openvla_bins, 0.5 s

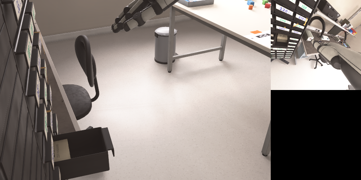R 74 -128 736, 2 85 52, -93 -18 33, 47, tips 95 135 112, 37 196 147, 6 211 152, -24 198 147, -53 167 130. Camera 490, -2 -85 -52

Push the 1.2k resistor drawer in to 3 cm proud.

128 128 128 128 128 128 0 110 83 144 117 29 159 129 12 112 135 21 130 141 53 140
